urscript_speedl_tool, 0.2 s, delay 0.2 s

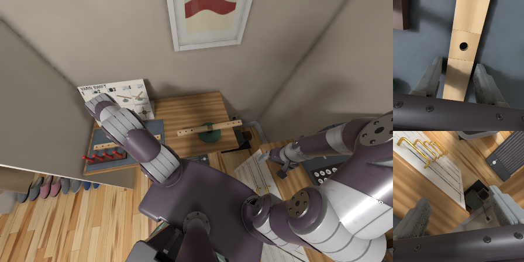R 356 631 157, -1 100 0, -91 -1 42, 94. L -453 849 375, -7 100 0, -17 -1 99, 51. Base. Camera 876, -1 88 47, 100 1 0

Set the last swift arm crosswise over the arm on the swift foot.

speedl(in_tool([0.000, 0.000, 0.000, 0.00, 0.00, 0.00]), a=5) # right
rq_move(0) # right
speedl(in_tool([0.000, 0.000, 0.000, -0.04, 0.00, 0.00]), a=5) # left
rq_move(255) # left
set_base([0.000, 0.000, 0.00])
